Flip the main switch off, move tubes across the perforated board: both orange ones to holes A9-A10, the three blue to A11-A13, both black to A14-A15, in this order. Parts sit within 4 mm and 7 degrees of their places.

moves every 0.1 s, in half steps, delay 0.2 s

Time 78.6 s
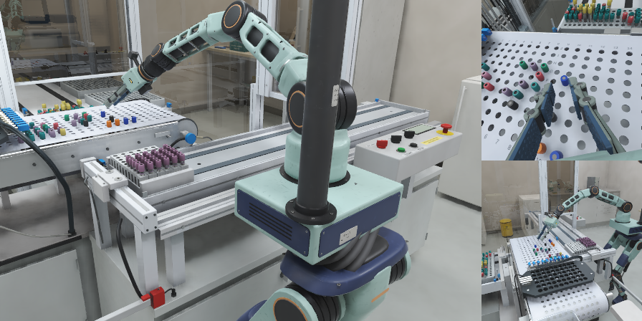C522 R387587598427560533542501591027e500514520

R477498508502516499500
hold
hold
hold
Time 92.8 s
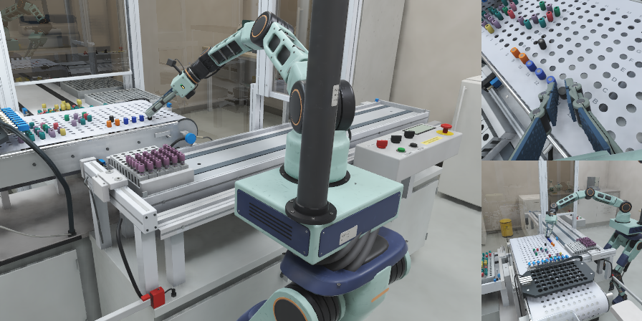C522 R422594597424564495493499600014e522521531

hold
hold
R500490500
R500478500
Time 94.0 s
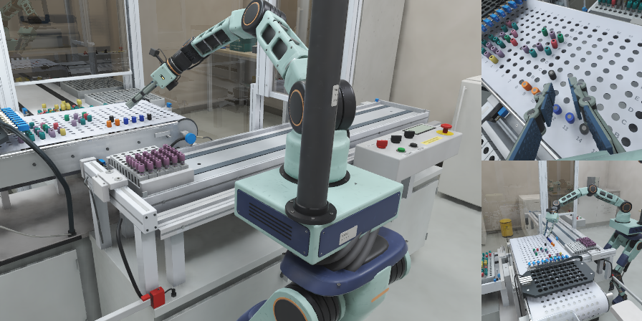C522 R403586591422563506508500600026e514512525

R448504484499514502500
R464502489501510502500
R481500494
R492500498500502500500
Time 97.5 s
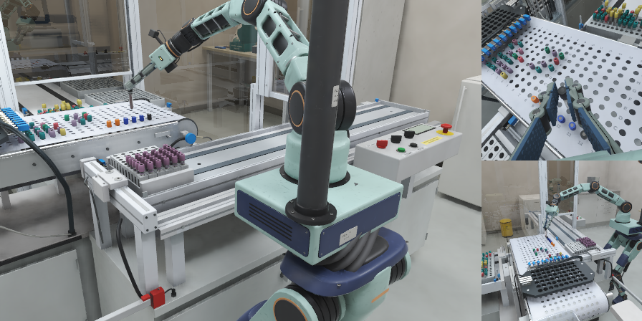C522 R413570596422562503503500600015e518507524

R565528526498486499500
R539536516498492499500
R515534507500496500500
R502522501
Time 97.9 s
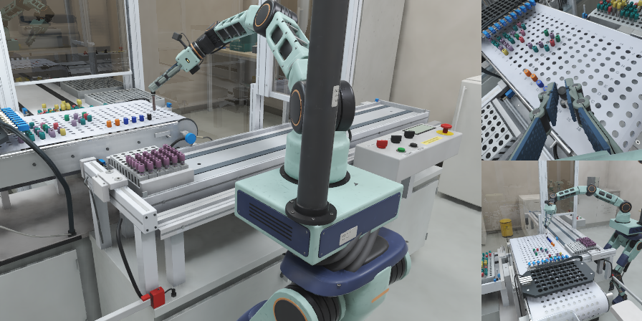C522 R428574602422562494493500600015e524515529

hold
hold
hold
R501508502499500502500
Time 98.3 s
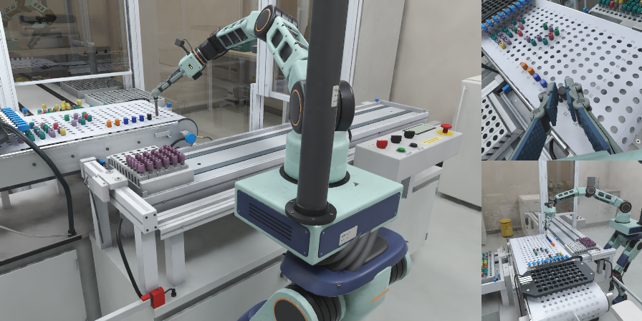C522 R428577602422562494492500600015e524517530

R501516502
R501526502
R500532500
R500544500
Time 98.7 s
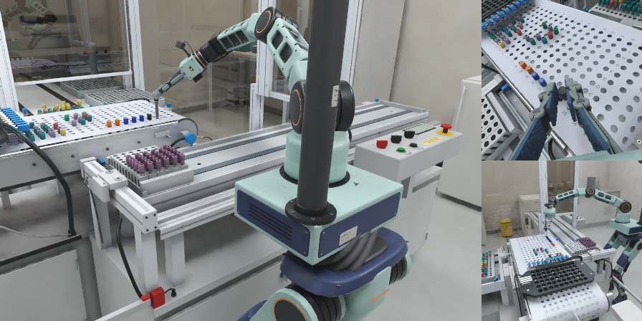C522 R428580602421561494492500600015e525519530

R500552500
R500550500
R500544500
R502530501
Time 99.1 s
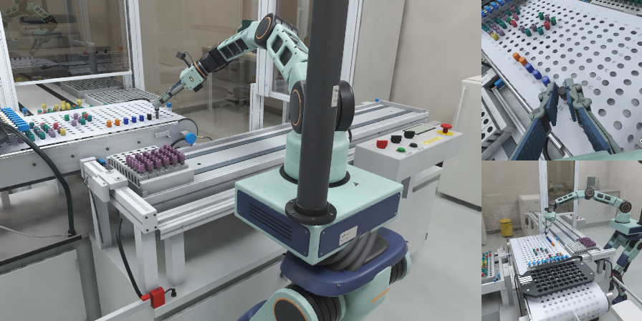C522 R428591602421561494492500600015e525523532

R502518501502500501500
R500506500
hold
hold
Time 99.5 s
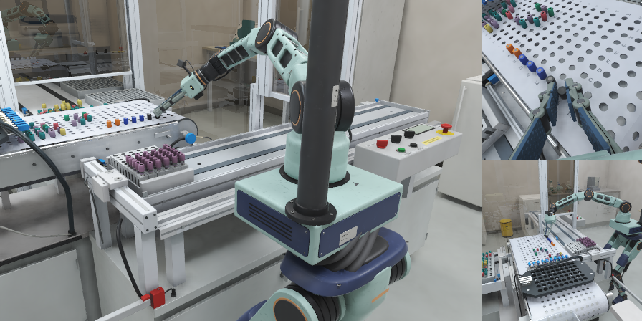C522 R428595602421561494493500600015e525525533

R500502500500500500511
hold
hold
hold
R500492500
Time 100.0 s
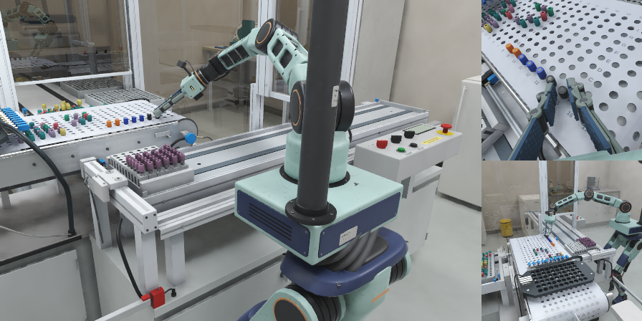C522 R428595602421561494493500600026e525525533

R500478500
R501458498
R503440497
R510430488500500500540
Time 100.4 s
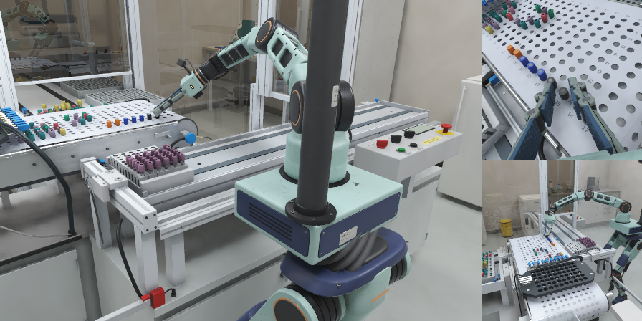C522 R428593602421561494493499600026e526524532

R520430477498500499540
R532434462498500499540e534418469
R546444445500500500540e548408460
R553454434500500500532
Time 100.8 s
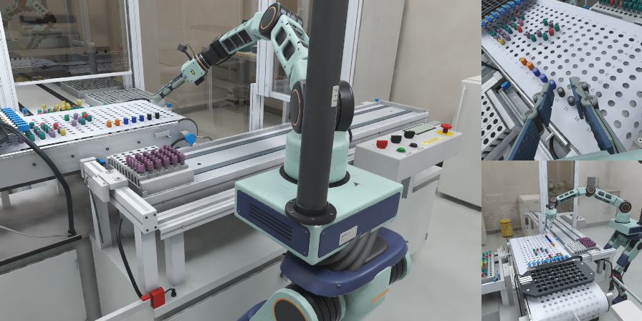C522 R430579599421561495493500600036e529514529

R556460431
R550464438
R541470448
R530478461
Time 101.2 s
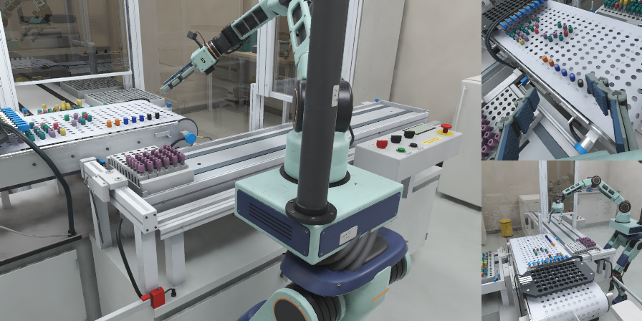C522 R441568586421561496494499600080e540494519

R520486475
R510492486
hold
hold
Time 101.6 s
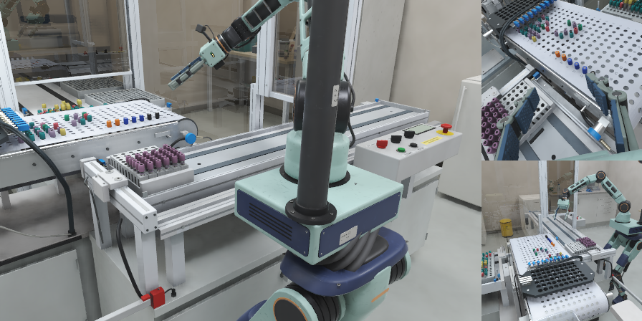C522 R449563577421561495494499600080e546485511

hold
hold
hold
hold
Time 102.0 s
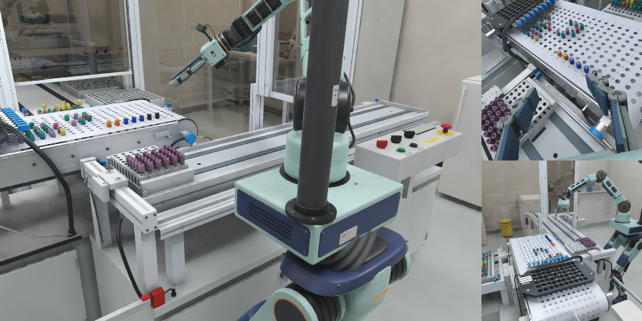C522 R449563577421561495493500600080e546485511

hold
hold
hold
hold
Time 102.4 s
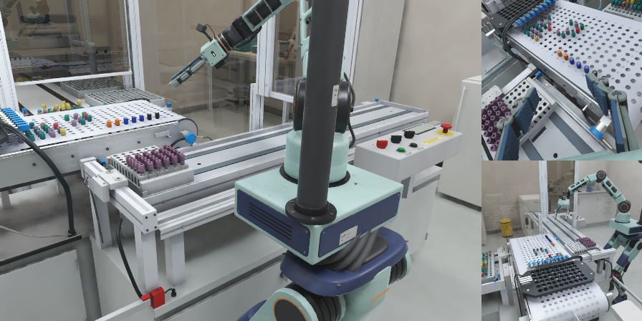C522 R449563577421561495493500600080e546485511

hold
hold
hold
hold
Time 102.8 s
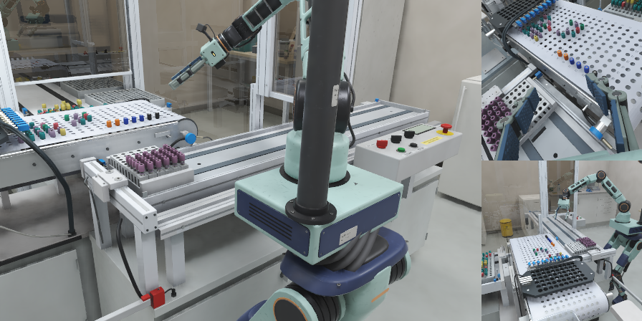C522 R449563577421561495493500600080e546485511

done
